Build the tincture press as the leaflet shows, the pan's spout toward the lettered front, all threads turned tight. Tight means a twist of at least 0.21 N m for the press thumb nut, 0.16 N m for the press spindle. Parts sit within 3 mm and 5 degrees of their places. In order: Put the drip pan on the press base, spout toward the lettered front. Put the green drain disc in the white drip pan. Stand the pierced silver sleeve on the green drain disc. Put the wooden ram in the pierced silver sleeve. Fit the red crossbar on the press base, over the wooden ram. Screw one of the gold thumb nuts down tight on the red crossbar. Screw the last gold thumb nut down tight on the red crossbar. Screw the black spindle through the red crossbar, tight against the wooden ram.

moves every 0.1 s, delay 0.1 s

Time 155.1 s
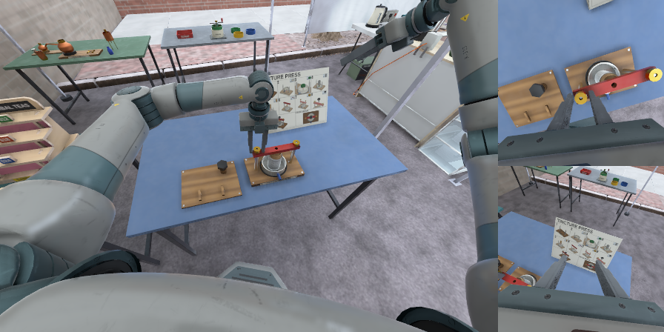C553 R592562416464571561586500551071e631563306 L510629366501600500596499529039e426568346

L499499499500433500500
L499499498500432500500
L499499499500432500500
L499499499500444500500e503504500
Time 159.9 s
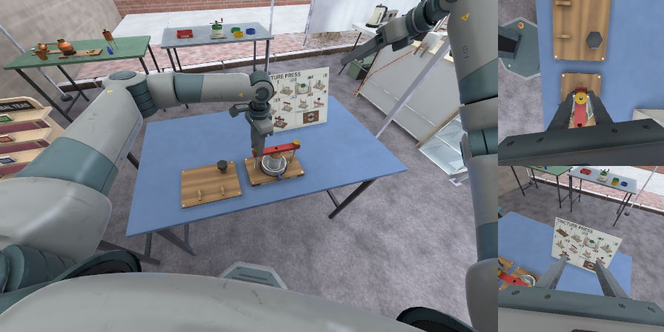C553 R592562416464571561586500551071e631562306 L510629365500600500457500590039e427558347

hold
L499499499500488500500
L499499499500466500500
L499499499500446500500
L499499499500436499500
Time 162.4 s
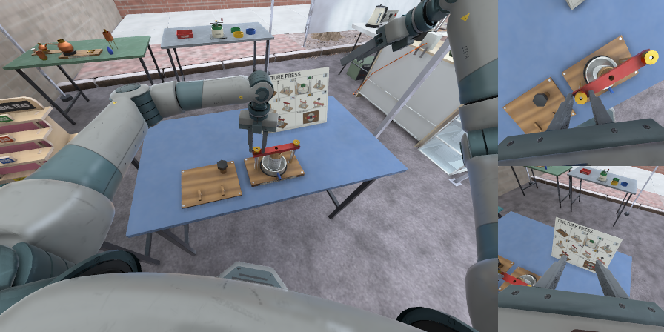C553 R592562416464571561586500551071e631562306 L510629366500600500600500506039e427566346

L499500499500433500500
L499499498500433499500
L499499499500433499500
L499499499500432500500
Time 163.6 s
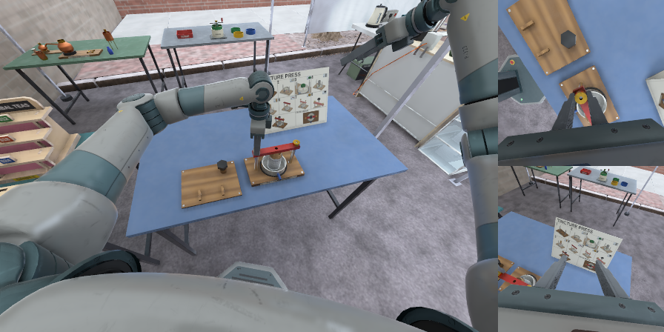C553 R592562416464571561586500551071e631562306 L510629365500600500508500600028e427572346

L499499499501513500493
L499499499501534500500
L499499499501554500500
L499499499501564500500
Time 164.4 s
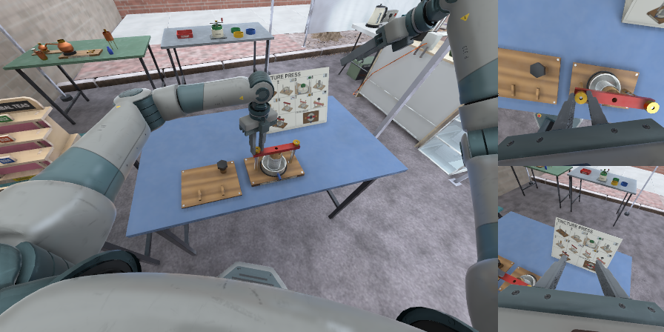C553 R592562416464571561586500551071e631562306 L510629365500600500594500534028e427568346

L499499500500567500500
L499499500500567500500
L499499500500567500500
L499499500501568499500
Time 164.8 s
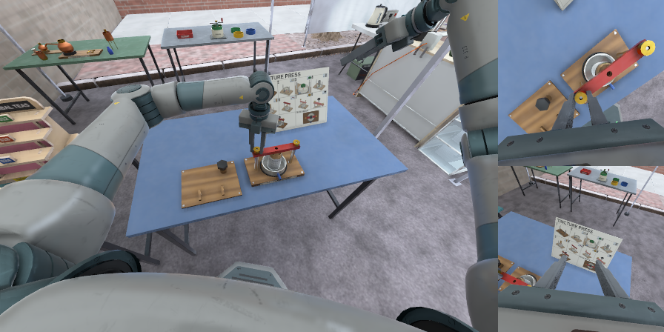C553 R592562416464571561586500551071e631562306 L510629365500600500589500454028e427566347

L499499499500568499500
L500499499500568500500
L500499499500567500500
L500499499500567500500
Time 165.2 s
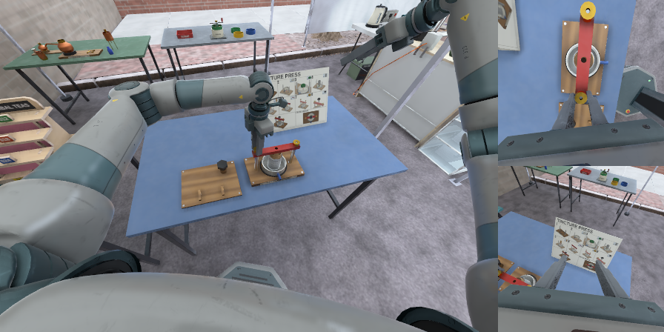C553 R592562416464571561586500551071e631562306 L510630365500600500527500404028e427564347

L500499499500568500500
L500499499500568500500e501492501
L500499499501568500500
L500499499501567500500
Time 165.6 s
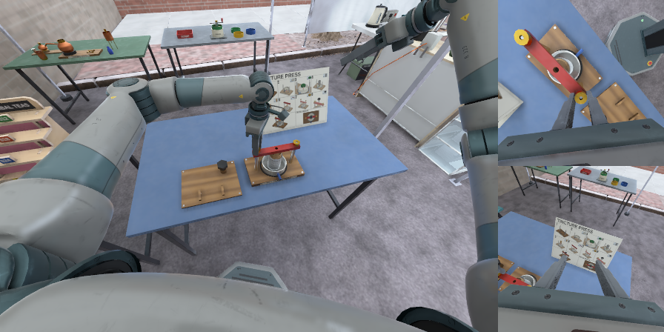C553 R592562416464571561586500551071e631562306 L510629365500600500448500415028e427561347

L500499499500567500500
L500499499500568500500
L500499499500568500500
L499499499500568500500
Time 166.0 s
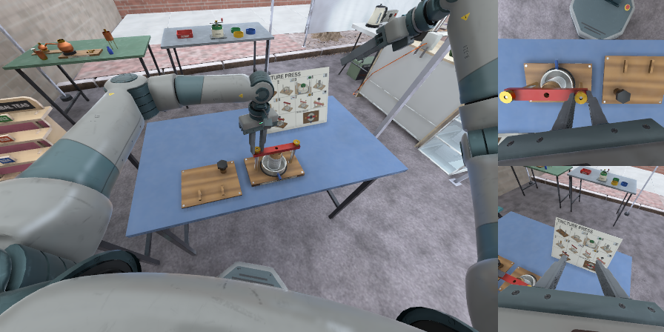C553 R592562416464571561586500551071e631562306 L510629366500600500402500480028e427559347

L499499499500567500500
L499499499500567500500
L499499499500568500500
L499499499500568500500
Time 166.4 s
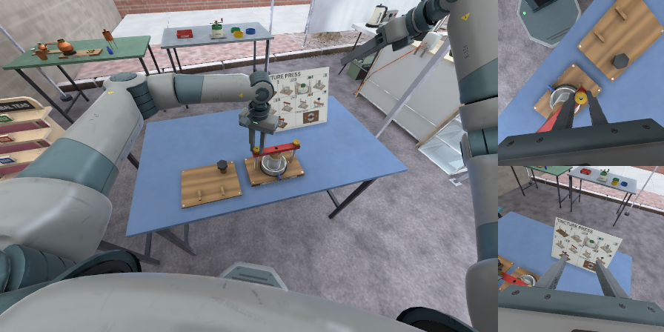C553 R592562416464571561586500551071e631562306 L510629365500600500419500558028e426558347

L499499499500556500500
L499499499500533500500
hold
L499499499500503500500
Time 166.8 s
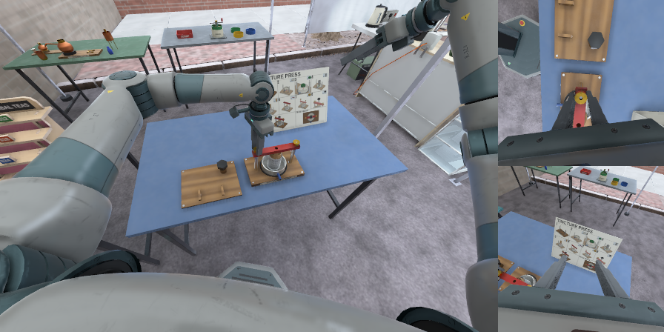C553 R592562416464571561586500551071e631562306 L510629365500600500456500590028e427558347

hold
hold
L499499499500500500511
hold
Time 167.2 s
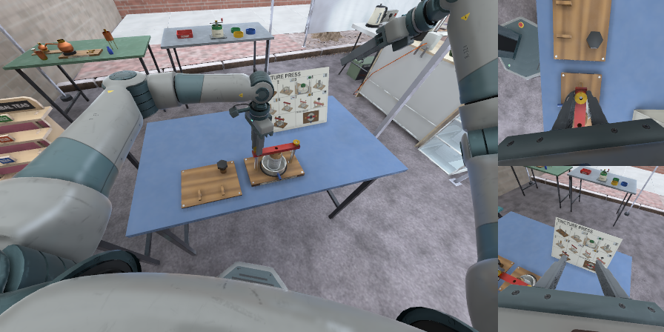C553 R592562416464571561586500551071e631562306 L510629365500600500457500590039e427558347

hold
hold
L499499499500488500500
L499499499500466500500
L499499499500446499500
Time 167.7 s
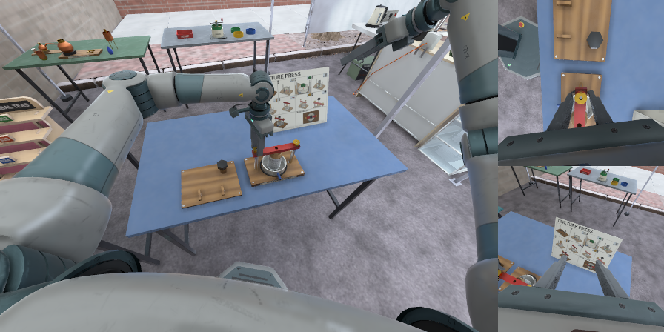C553 R592562416464571561586500551071e631562306 L510629365500600500450500587039e427558347

L499499499500436499500
L499499499500433500500e501502500
L499499499500432500500
L499499499500432500500
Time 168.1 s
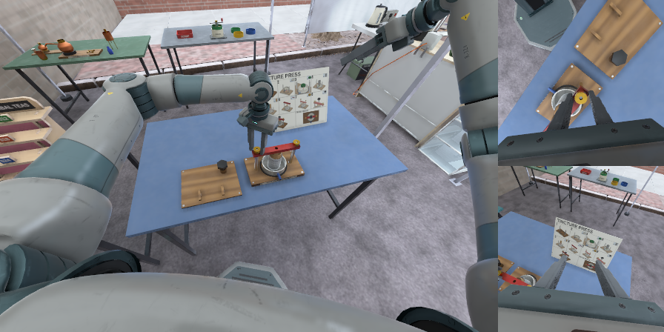C553 R592562416464571561586500551071e631562306 L510629365500600500404500529039e426559347

L499499499500432500500
L499499499500433500500
L500499499500433500500
L500499499500433499500
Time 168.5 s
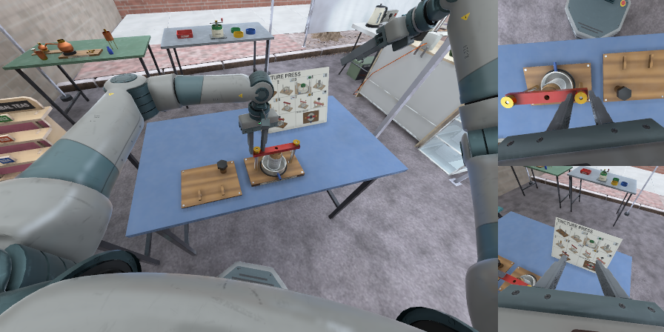C553 R592562416464571561586500551071e631562306 L510629366500600500414500449039e427560347

L499500499500432499500
L499499499500432499500
L499499499500432500500
L499499499500433500500
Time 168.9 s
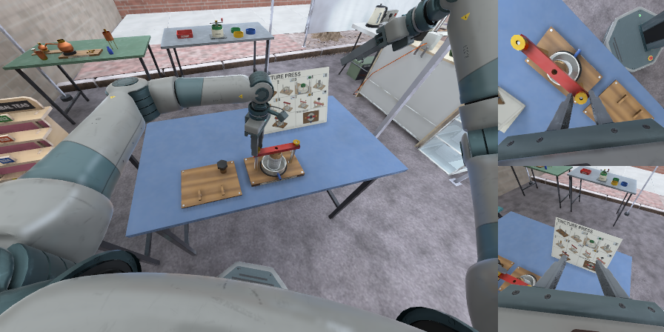C553 R592562416464571561586500551071e631562306 L510629366500600500479500402039e426562347

L499500499500433500500e503504500
L499499499500432499500
L499499499500432499500
L499499498500432499500
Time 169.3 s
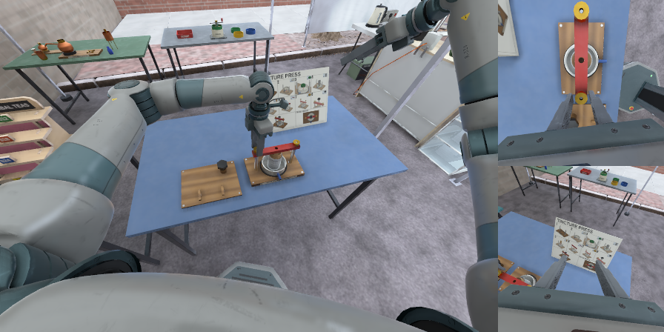C553 R592562416464571561586500551071e631562306 L510629366500600500557500418039e426564347

L499499499500433500500
L499499499500433500500
L499499499499433500500
L499499499500432500500
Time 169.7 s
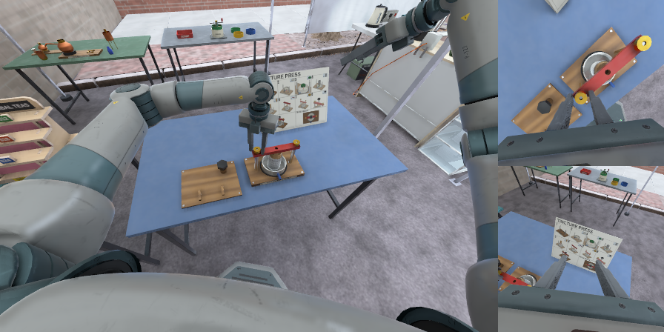C553 R592562416464571561586500551071e631562306 L510629365500600500599500486039e427567346

L499499499500432500500
L500499499500432500500
L499499499500433500500e501506499
L499500499500433500500
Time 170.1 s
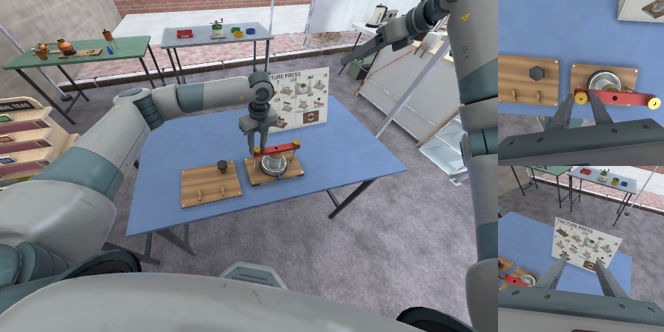C553 R592562416464571561586500551071e631562306 L510629365500600500577500563039e427569346

L499499499500433500500
L500499499500444499500
L499499499500466500500
hold
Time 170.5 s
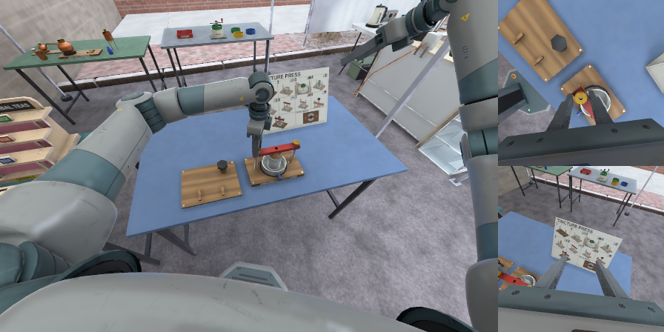C553 R592562416464571561586500551071e631562306 L510629366501600500514500599039e427571346

L499499499500497500500
L500499499500500500483
hold
L499499499
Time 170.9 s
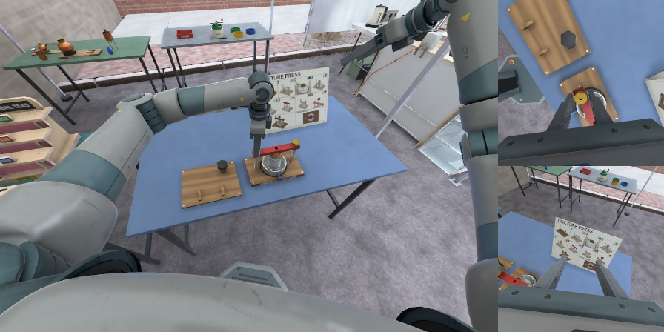C553 R592562416464571561586500551071e631562306 L510630365500600500507500600028e428571346

hold
L499499499500512500500
L499499499500534500492
L499499499500554500500
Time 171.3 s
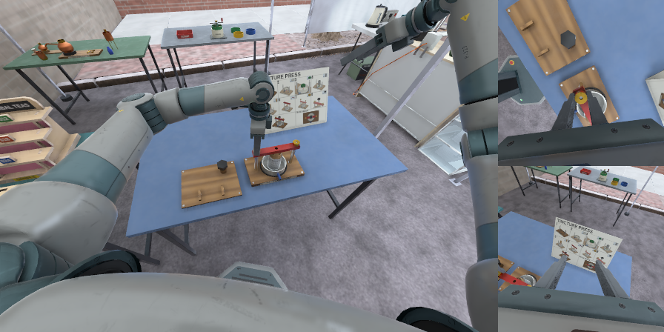C553 R592562416464571561586500551071e631562306 L510630365500600500515500599028e427571346

L499499499500565500500
L499499499500567500500
L499499499500568500500
L499499499500567500500
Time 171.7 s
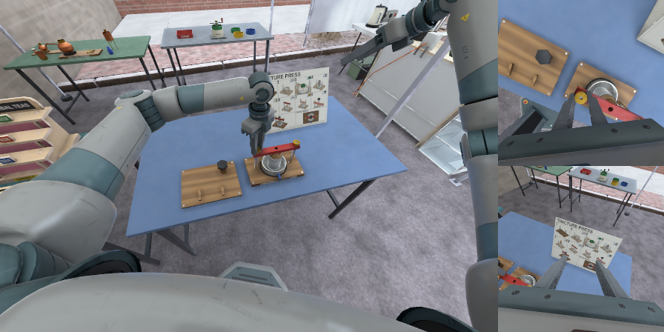C553 R592562416464571561586500551071e631562306 L510630365500600500579500561028e427568346

L499499500500568500500
L499499500500568500500
L499499500501568500500
L499499500501567500500
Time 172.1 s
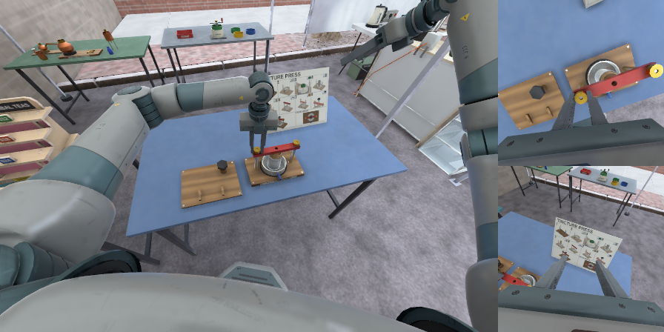C553 R592562416464571561586500551071e631562306 L510630365500600500599500483028e427566347

L500499500501567500500
L500499500501568500500
L500499500501568500500
L500499499501568500500
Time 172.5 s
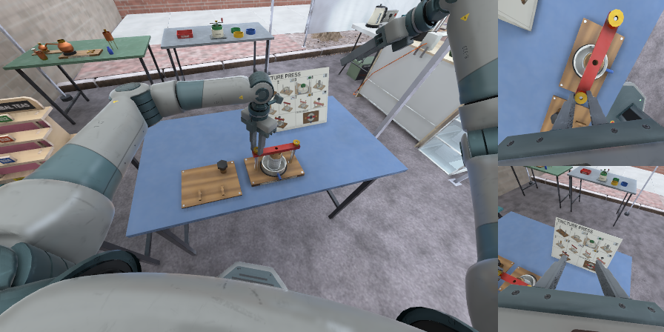C553 R592562416464571561586500551071e631562306 L510630365500600500555500416028e427564347

L500499499501567500500
L500499499501568500500
L500499499501568500500
L500499499501568500500
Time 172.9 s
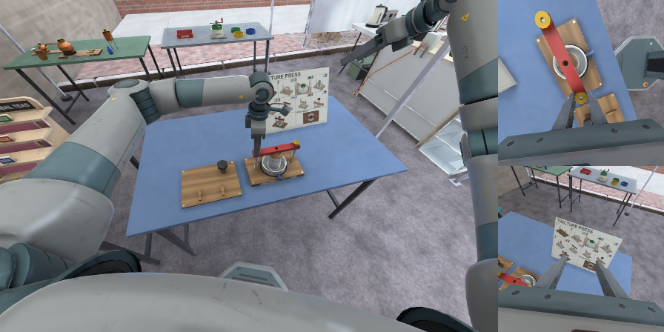C553 R592562416464571561586500551071e631562306 L510630365500600500476500403028e427562347

L500499499501568500500
L500499499500568500500
L500499499500568500500
L500499499500567500500e502493501
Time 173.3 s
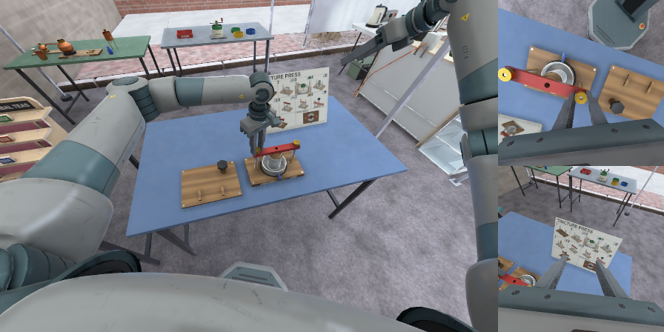C553 R592562416464571561586500551071e631562306 L510630365500600500412500452028e427561347

L500499499500567500500
L500499499500567500500
L499499499500568500500
L499499499500568500500
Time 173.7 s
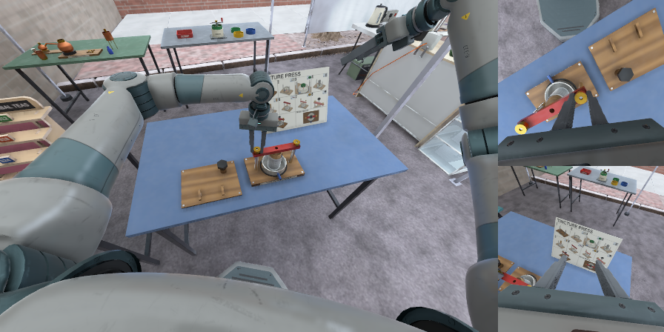C553 R592562416464571561586500551071e631562306 L510629366500600500405500531028e427558347

L499499499500568500500
L499499499500555500500
L499499499500534500500
hold
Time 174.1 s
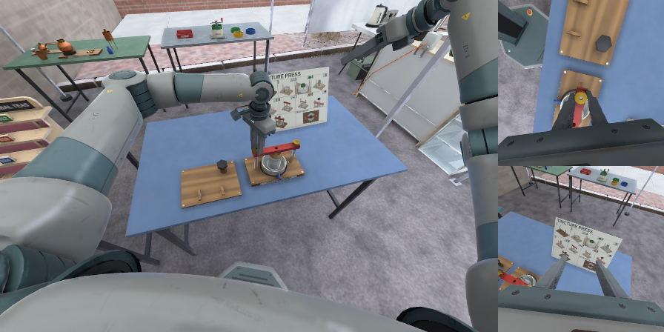C553 R592562416464571561586500551071e631562306 L510629365500600500451500587028e427558347

hold
hold
hold
L499499499500500500511
hold
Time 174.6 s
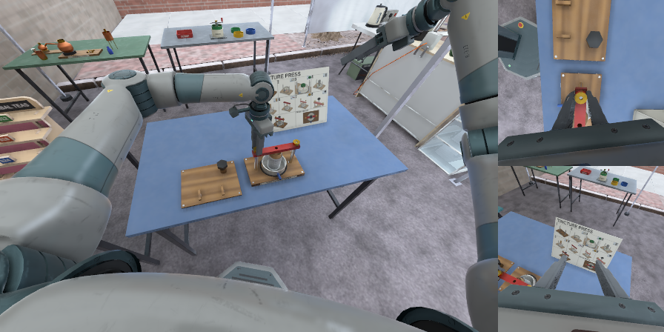C553 R592562416464571561586500551071e631562306 L510629365500600500457500590028e427558347

hold
hold
L499499499500488500500
L499499499500469500500
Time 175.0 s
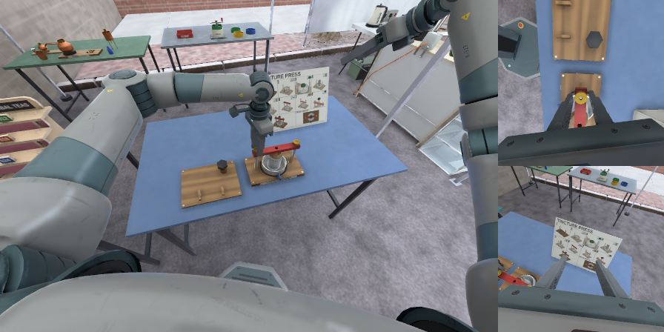C553 R592562416464571561586500551071e631562306 L510629365500600500457500590039e427558347

L499499499500451500500
L499499499500442499500
L499499499500439499500
L499499499500438500500
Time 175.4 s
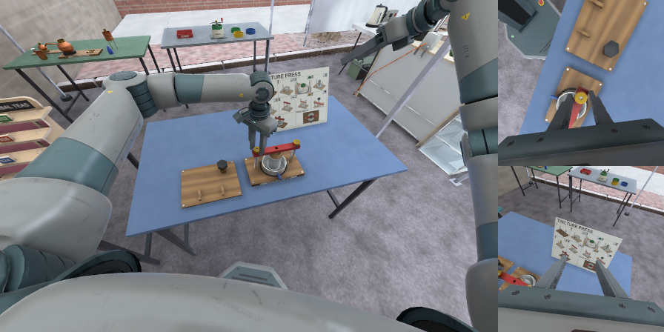C553 R592562416464571561586500551071e631562306 L510629365500600500415500553039e426559347

L499499499500438500500
L500499499500439500500
L500499499500439500500e502502500
L499499499500439500500
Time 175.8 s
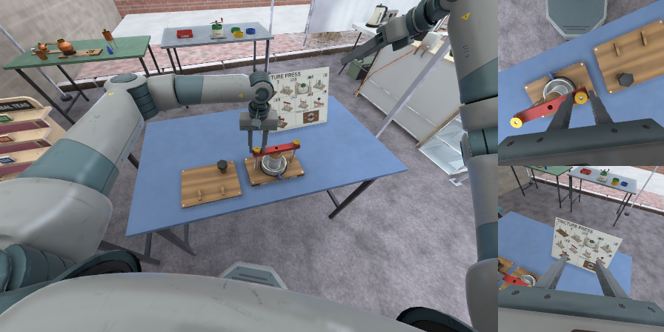C553 R592562416464571561586500551071e631562306 L510629366500600500402500481039e426560347

L499500499500438500500
L499500499500439499500
L499499499500439499500
L499499499500439499500
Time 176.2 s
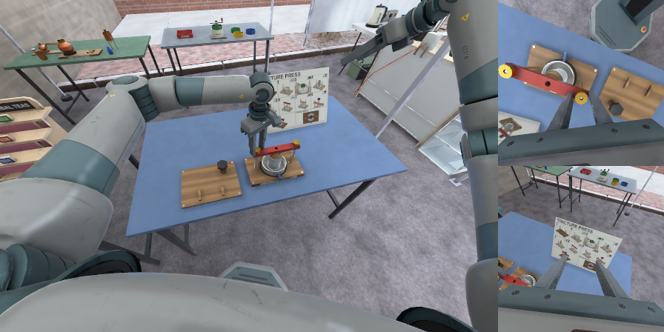C553 R592562416464571561586500551071e631562306 L510630366500600500441500419039e426561347

L499499499500450500500
L499499499500469500500
hold
hold
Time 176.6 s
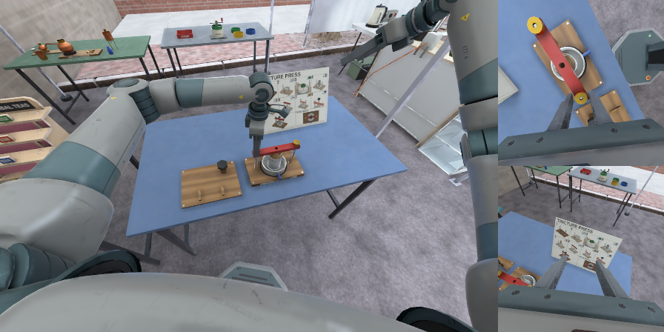C553 R592562416464571561586500551071e631562306 L510630366500600500491500400039e426563347

L499499499500500500483
hold
hold
hold
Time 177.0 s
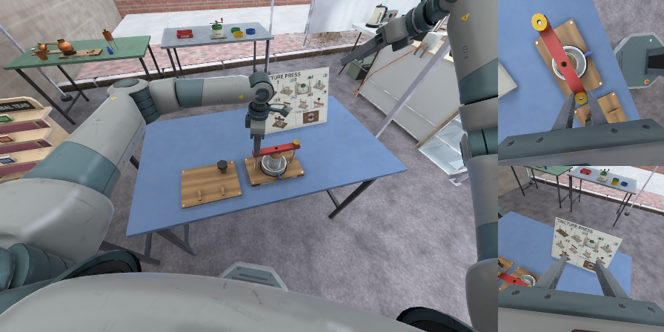C553 R592562416464571561586500551071e631562306 L510630365500600500492500400028e427563347

L499499499500513500500
L499499499500535500492
L499499499500555500500
L499499499500565500500
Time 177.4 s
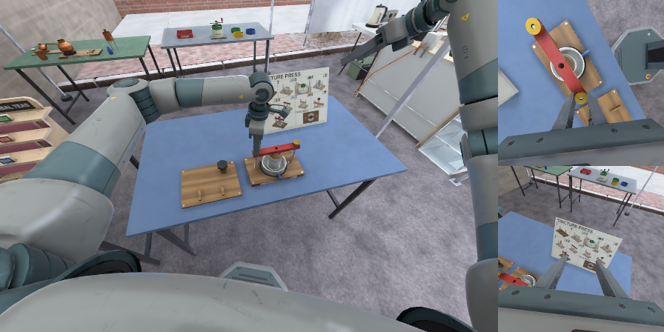C553 R592562416464571561586500551071e631562306 L510630365500600500469500405028e426562347

L499499499500567500500
L499499499501568500500
L499499499501568500500
L499499499501568500500
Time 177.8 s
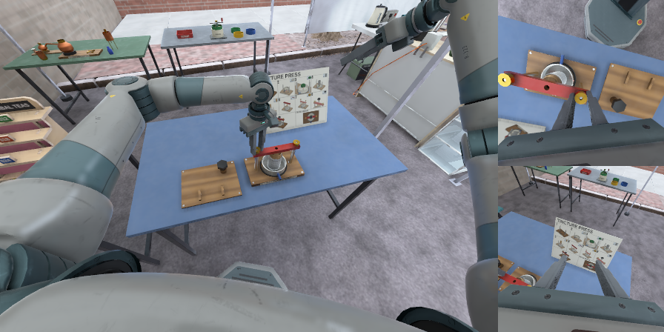C553 R592562416464571561586500551071e631562306 L510630365500600500409500457028e426561347

L499499499500568500500
L500499499500569500500
L500499499500569500500e503493501
L500499499501569500500
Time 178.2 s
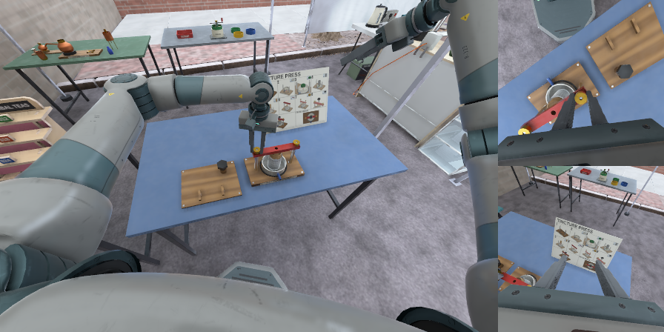C553 R592562416464571561586500551071e631562306 L510630365500600500408500538028e426559347

L500499499501556500500
L500499499501534500500
L499499499500514500500
L499499499
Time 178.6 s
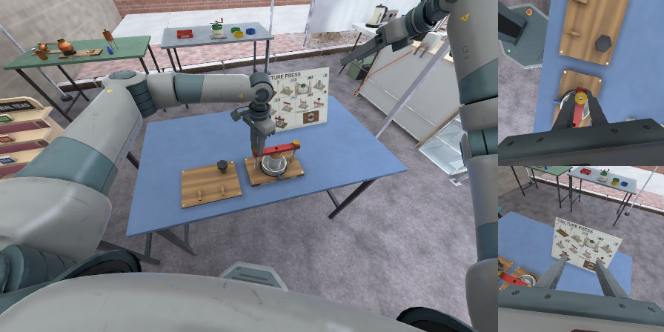C553 R592562416464571561586500551071e631562306 L510630365500600500444500583028e427558347

hold
hold
L499499499500501500511
hold
hold
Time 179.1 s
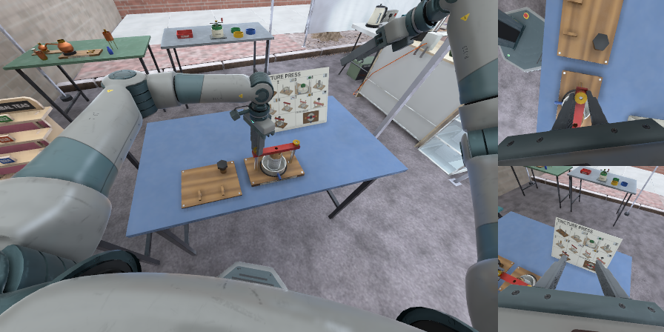C553 R592562416464571561586500551071e631562306 L510630365500600500445500584039e426558347

hold
hold
hold
L499492499
L499484498500499500500
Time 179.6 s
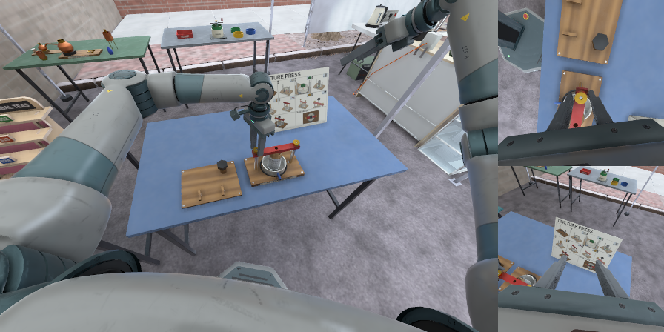C553 R592562416464571561586500551071e631562306 L510630365500600500446500584039e427557347

L495477494500494500500
L491476488500486500531
L482483480500472500500
L476494472500460499500
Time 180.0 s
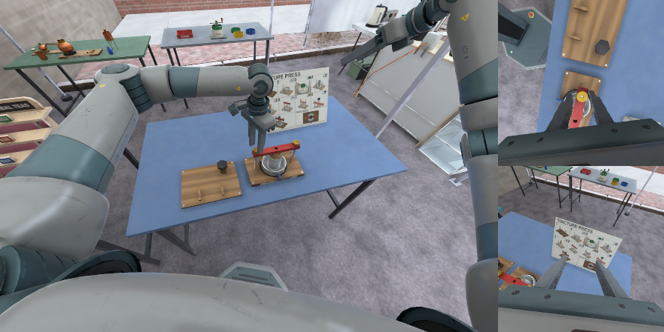C553 R592562416464571561586500551071e631562306 L507622362500600501434500575070e423553347

L470505466500452500500
L468511466499448500500
L468514471499447500500
L468515479499446500500
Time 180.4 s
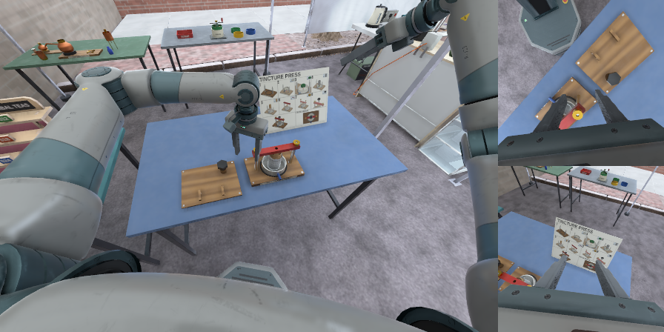C553 R592562416464571561586500551071e631562306 L497625351500600501403500524070e412556344

L468515489499447500500
L468515499499446500500e472510489
L467515511500446500500
L467515519500446500500
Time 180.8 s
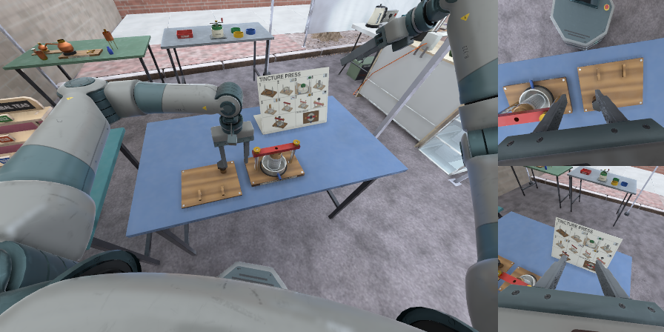C553 R592562416464571561586500551071e631562306 L486630350500600500409500459070e402559340

L467516527500447500500
L468518531500449500500
L472522529500455500500
L477524524500463500500
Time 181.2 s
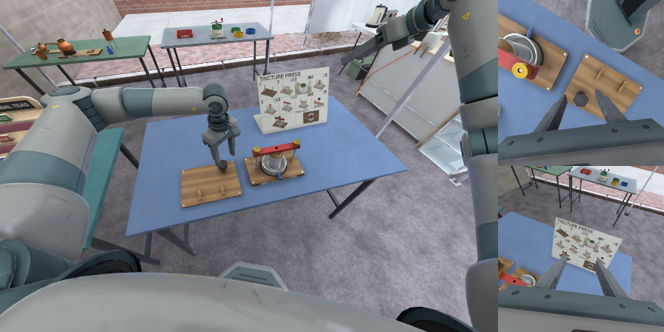C553 R592562416464571561586500551071e631562306 L475637360500600500449500414070e394564336

L485522516501476500500
L491517508501486500500
L496511502
L499507500
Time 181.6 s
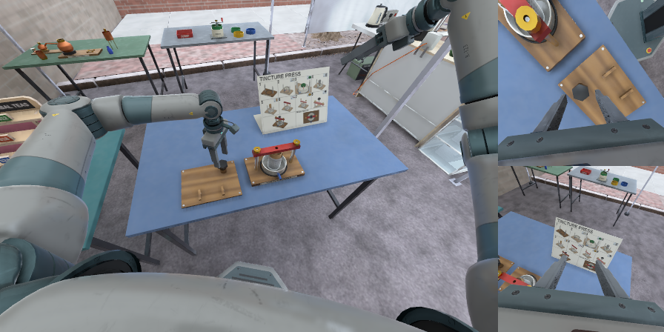C553 R592562416464571561586500551071e631562306 L471644364500600500471500404070e392568334

hold
hold
L500500499
hold
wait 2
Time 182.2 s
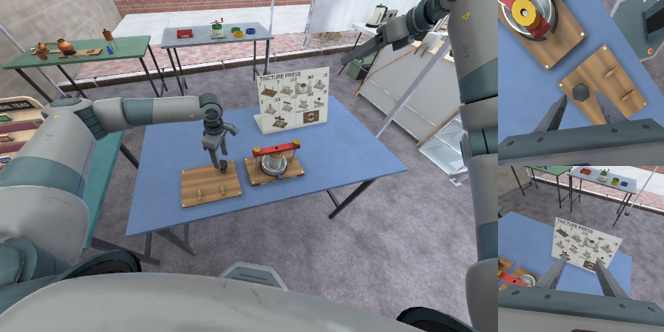C553 R592562416464571561586500551071e631562306 L471645364500600500471500404070e392568334

hold
hold
hold
L500499500
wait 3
L500506499500499500500
L500513499500498500500
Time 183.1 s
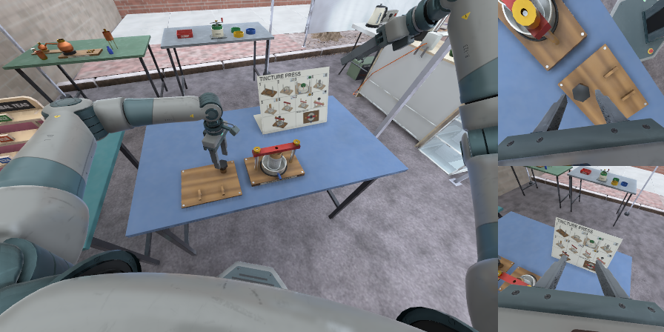C553 R592562416464571561586500551071e631562306 L471645365500600500471500404070e392568334

L500518499e505507501
L500517499
L500513499
L500509498
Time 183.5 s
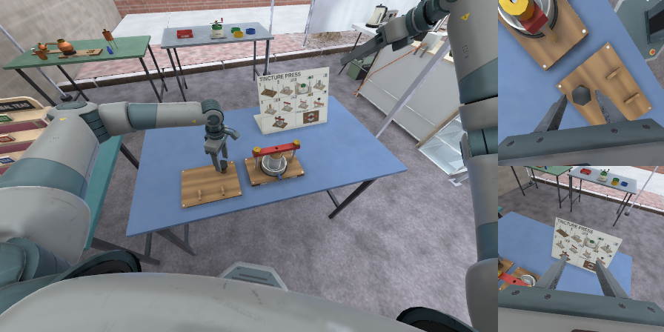C553 R592562416464571561586500551071e631562306 L471652365500600500472500404070e393571334

hold
hold
hold
hold
L499499499500500500469
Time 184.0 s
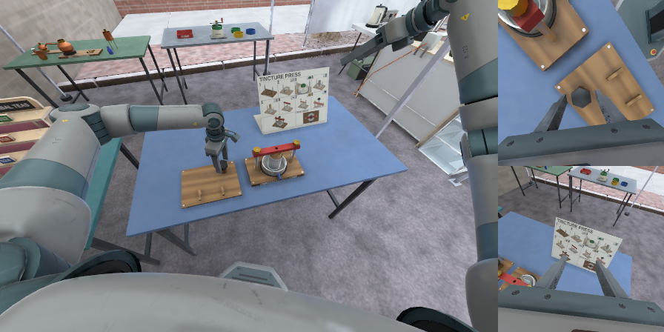C553 R592562416464571561586500551071e631562306 L471653364500600500472500404070e393572334

hold
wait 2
L500498499
L500492499500500500494
L500483499
